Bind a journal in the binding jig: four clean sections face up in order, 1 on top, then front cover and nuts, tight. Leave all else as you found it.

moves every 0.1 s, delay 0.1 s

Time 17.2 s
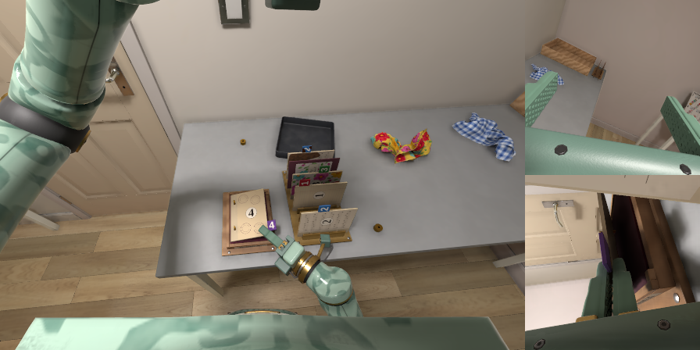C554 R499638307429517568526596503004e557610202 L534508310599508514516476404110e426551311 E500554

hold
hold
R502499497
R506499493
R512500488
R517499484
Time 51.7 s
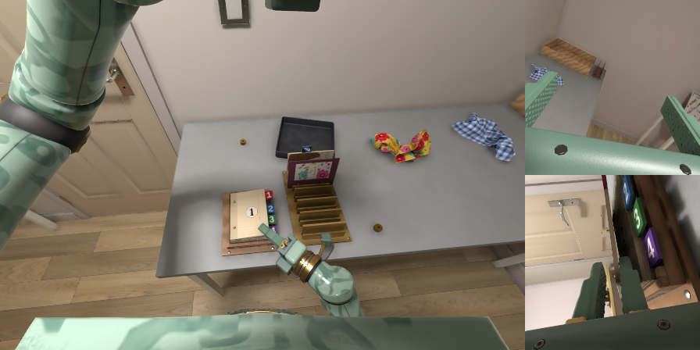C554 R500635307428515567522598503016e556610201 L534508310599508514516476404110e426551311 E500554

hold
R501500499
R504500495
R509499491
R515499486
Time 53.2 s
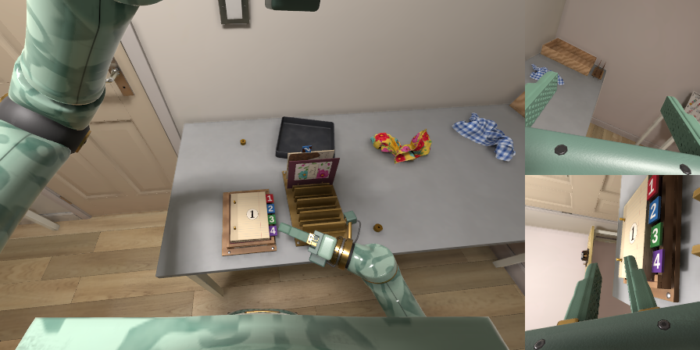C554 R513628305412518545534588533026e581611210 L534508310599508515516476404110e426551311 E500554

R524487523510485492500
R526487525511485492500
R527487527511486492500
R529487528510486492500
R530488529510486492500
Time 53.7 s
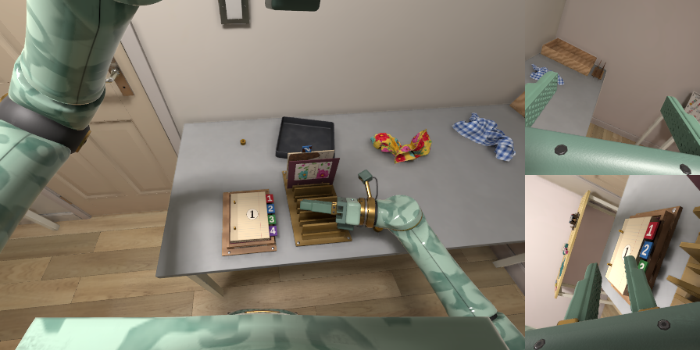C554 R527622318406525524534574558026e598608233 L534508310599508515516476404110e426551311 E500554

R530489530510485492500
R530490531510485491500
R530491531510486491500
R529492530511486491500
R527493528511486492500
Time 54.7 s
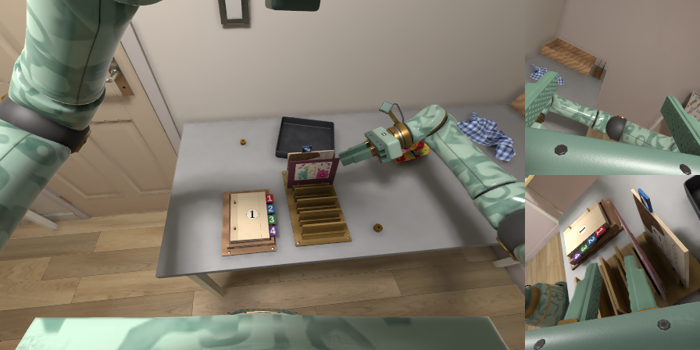C554 R557615348415551488511539591026e609582280 L534508310599508515516476404110e426551311 E500554

R513502516510486491500
R511504513510486491500
R506506509509489493500
R503506506506492495500
R501504503503495497500
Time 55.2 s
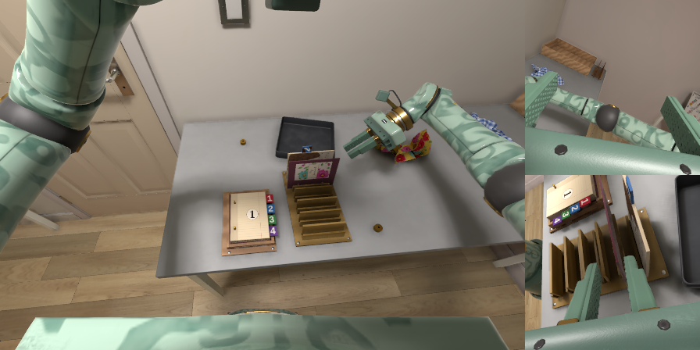C554 R563617355427565479493523597026e602570294 L534508310599508515516476404110e426551311 E500554

hold
hold
hold
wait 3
R500499499
hold
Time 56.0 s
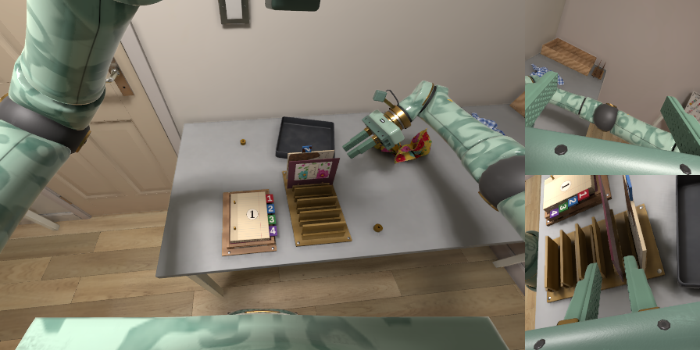C554 R563618356429567478490522597026e600569296 L534508310599508514516476404110e426551311 E500554

hold
hold
R492508497
R484516494501500500500
R481518494
R484515495501501499496
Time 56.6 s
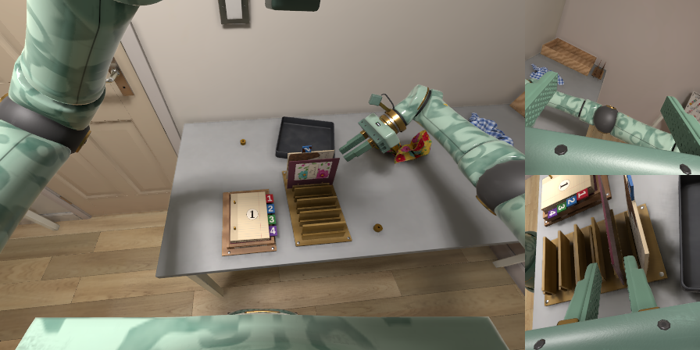C554 R560621355429567478490521597026e600572295 L534508310599508514516476404110e426551311 E500554

R488511496
R492508497500500500496
hold
R499501499500500500496
hold
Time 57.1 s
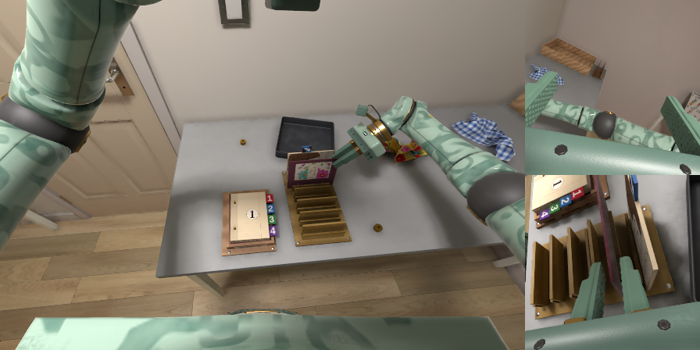C554 R554627353429567479491521597018e598575294 L534508310599508514516476404110e426551311 E500554

R500499499500500500496
hold
R500499500500500500497
hold
R500500500500500500497
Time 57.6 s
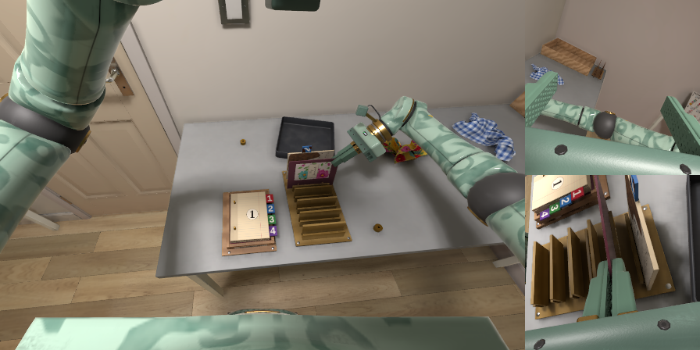C554 R554627353429567479491521597003e599576293 L534508310599508514516476404110e426551311 E500554

hold
R499493501
R499481503500500500506
R499467506e504491503
R499457508500501501500
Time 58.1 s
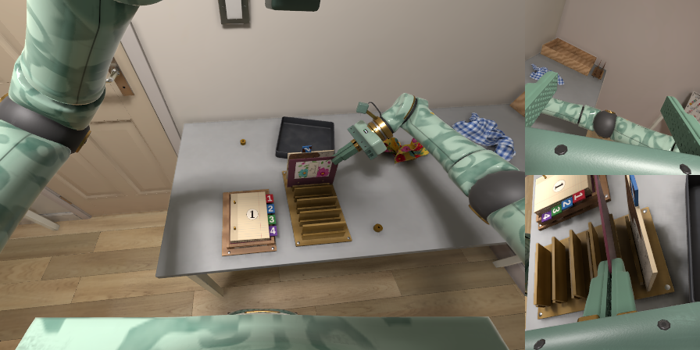C554 R554624354429567479491521597002e599574294 L534508310599508514516476404110e426551311 E500554

R498459506497504503500
R497468502494508506500
R494480496491511508500
R491487492490512509500
R488492488490513509500
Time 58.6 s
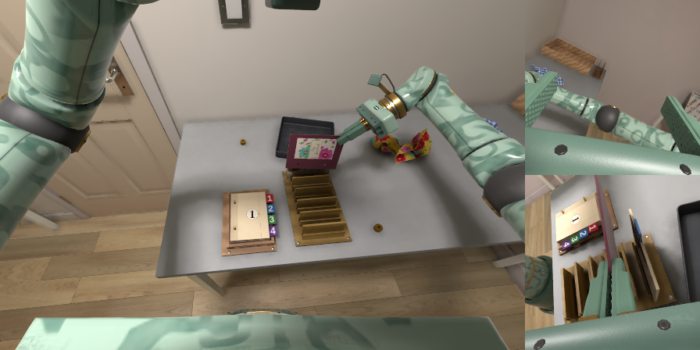C554 R552606356423561482500528596002e602571293 L534508310599508514516476404110e426551311 E500554

R485494485490514509500
R483496482489514509500
R481497480489513509500
R479499478489513509500e499531468
R477500476489514509500
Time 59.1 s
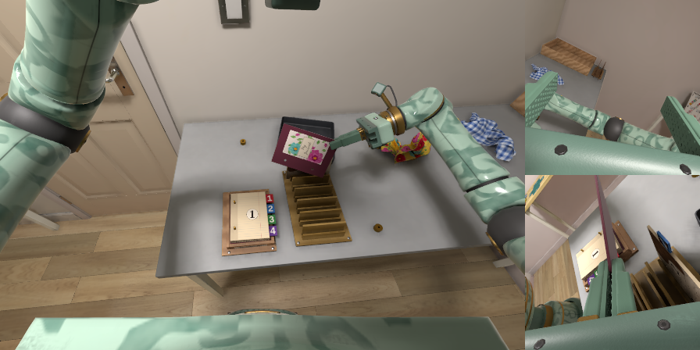C554 R544604348411546493517546587002e606584281 L534508310599508514516476404110e426551311 E500554

R476502474489514509500
R476504473490513509500
R474506473490513509500
R474507473489513509500
R473508472489514509500e480527455
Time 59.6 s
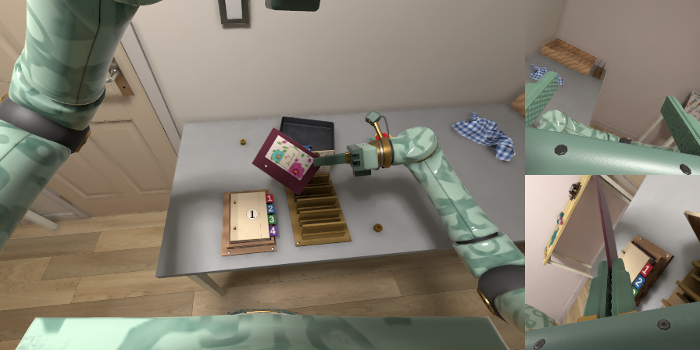C554 R531605335405531510529564571002e603600261 L534508310599508514516476404110e426551311 E500554

R473510471490514509500
R474511473490514509500
R475512474489513509500
R476514474489513509500
R477515476490513509500
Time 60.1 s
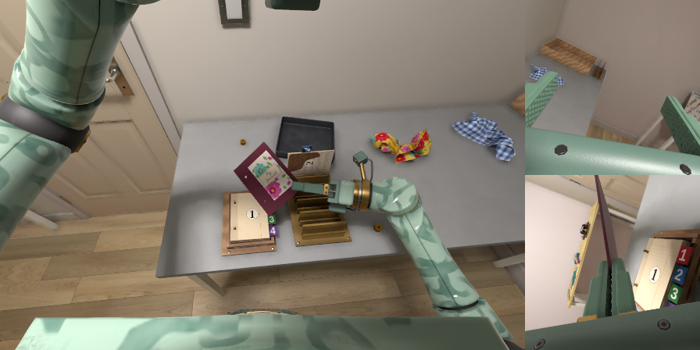C554 R517610321406519530532581549002e591611237 L534508310599508514516476404110e426551311 E500554

R478516477490514509500
R479517479490514509500
R482519482490514509500e460497457
R485521485489514509500
R487523488489514508500
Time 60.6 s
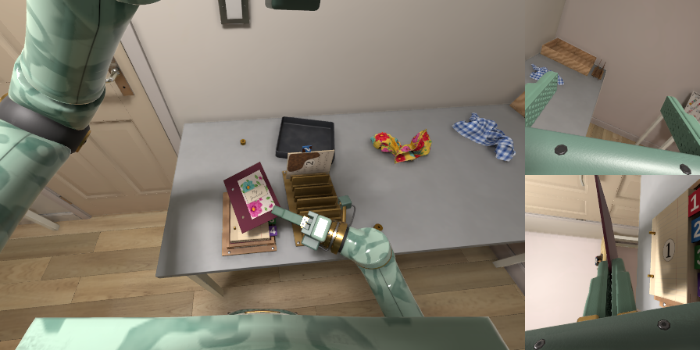C554 R506618310414511550527593526002e573613213 L534508310599508514516476404110e426551311 E500554

R489524491490513508500
R493523494491512508500
R496519497493509506500
R498513499496505503500
R499508500498503501500
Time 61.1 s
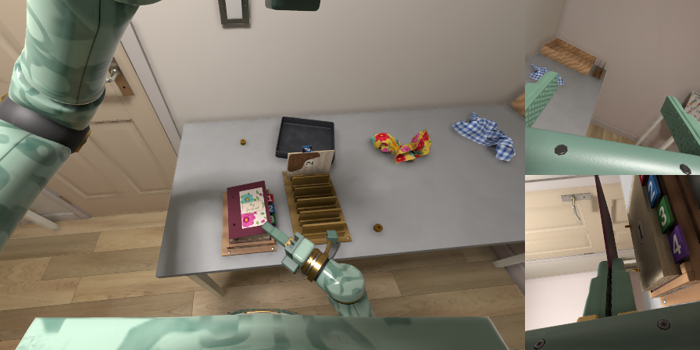C554 R501630306426510566516599504002e557609200 L534508310599508514516476404110e426551311 E500554

R500504500
R500502500
R500500500500500501500
hold
hold
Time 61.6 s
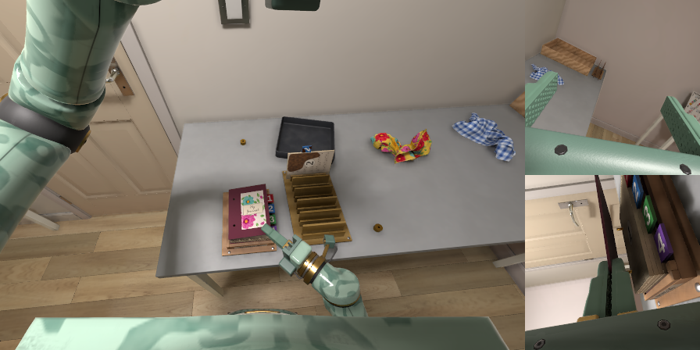C554 R501632306427510568515599502002e555609200 L534508310599508514516476404110e426551311 E500554

hold
R500501499
R500502499
R500503499
R500503499
R500503500
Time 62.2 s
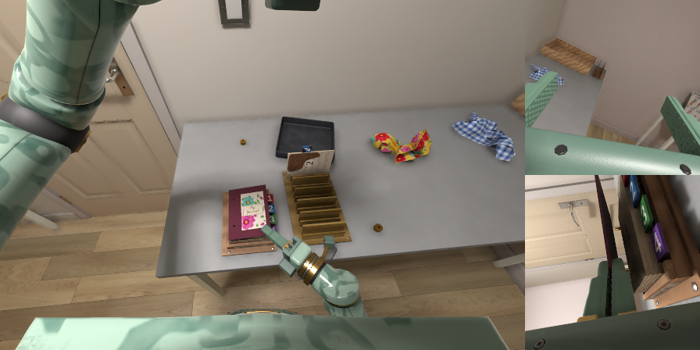C554 R501633306427510568515599502002e555609200 L534508310599508514516476404110e426551311 E500554

R500503500501500499500
R499502500501500496500
R499500499501500493500
hold
hold
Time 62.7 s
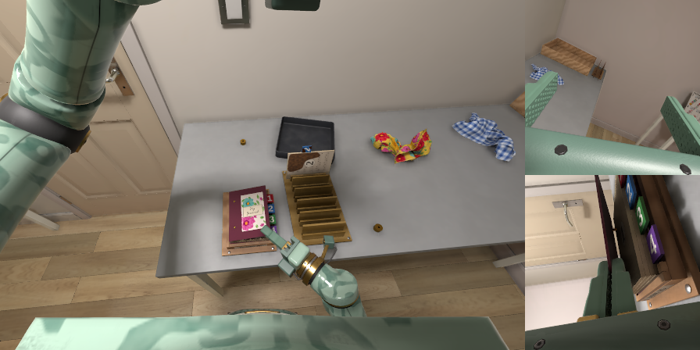C554 R501634305428514568521598503002e556609200 L534508310599508514516476404110e426551311 E500554

hold
R500499500500500500515
hold
hold
hold
R502500497
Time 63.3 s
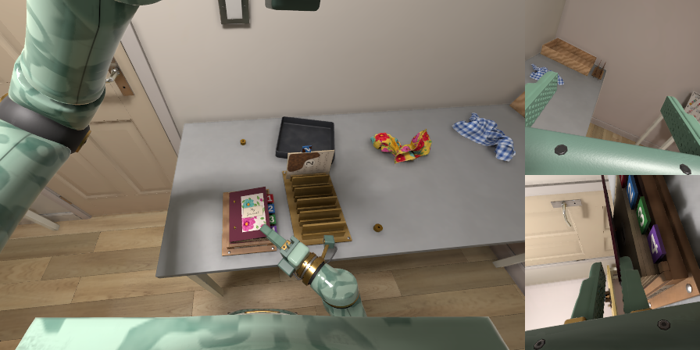C554 R501634306428514568522598503017e556609200 L534508310599508514516476404110e426551311 E500554

R506500494
R511499489
R517499484
R516490484502497498500
R510473488506492495500
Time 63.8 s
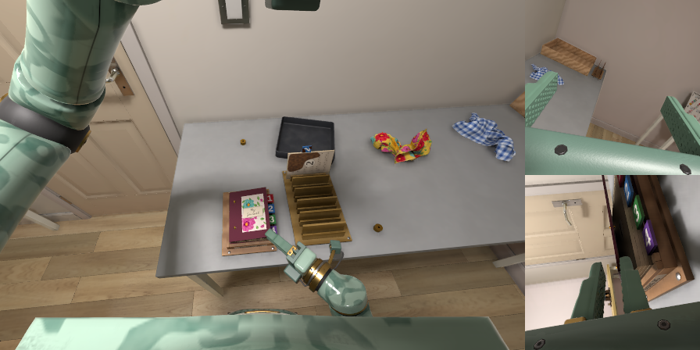C554 R505634301428514568522598503017e559607195 L534508310599508514516476404110e426551311 E500554

R507460494509488493500e530501504
R508458499509486492500e533505514
R513461505509486492500e536507523
R517464510510486492500e539508532
R519469512509487494500
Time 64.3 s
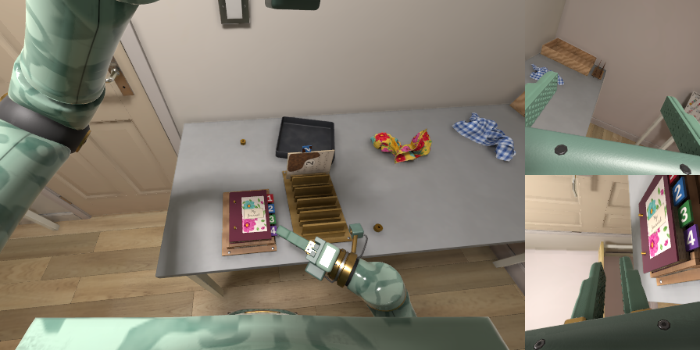C554 R511616299418515555531593521017e575607199 L534508310599508515516476404110e426551311 E500554

R516477512507490495500
R513487508506492496533
R511495503505492496500
R511500500505491495500
R514503499507488493500
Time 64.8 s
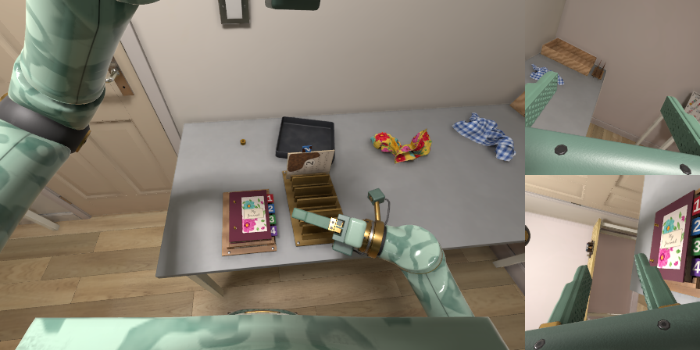C554 R519607303410518541535586538050e591608213 L534508310599508515516476404110e426551311 E500554

R517504500509485492500
R519504500509484491500
R519504500508485491500
R519505499509485491500
R519506500509485491500
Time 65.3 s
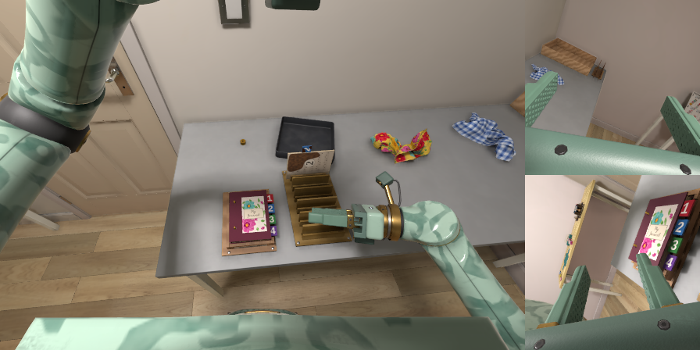C554 R528609303406527520534574558050e606603225 L534508310599508515516476404110e426551311 E500554

R519507500509485491500
R519507500509485491500
R520507500509485491500
R520508501510486490500
R520509501510486490500
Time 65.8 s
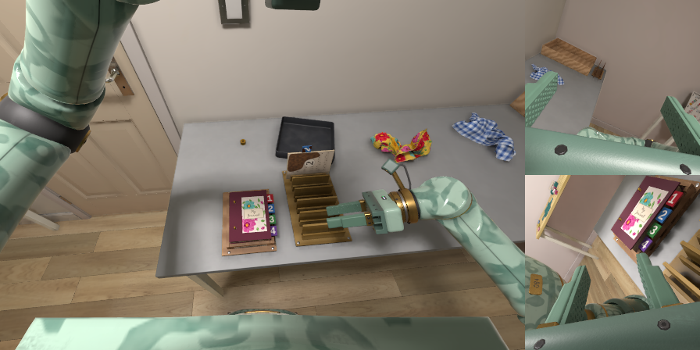C554 R538613303409541500526558577050e617594236 L534508310599508515516476404110e426551311 E500554

R520509501509486490500
R520508502509486490500
R520509502510486490500
R520510502510486490500
R520510502510486490500
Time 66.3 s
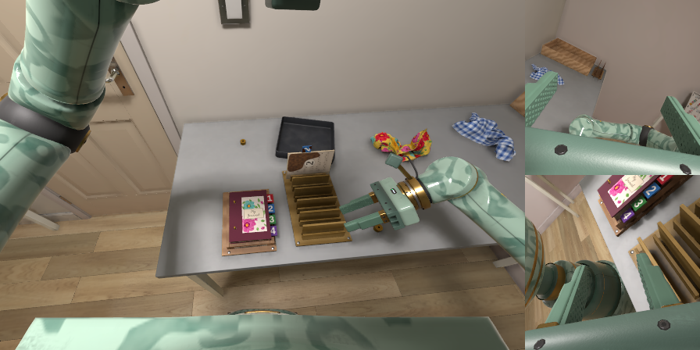C554 R549618304419558487513539591050e624585245 L534508310599508515516476404110e426551311 E500554

R520510503509486489500
R520511503509486489500
R519511503510486489500
R519511503510486489500
R520511503510486489500
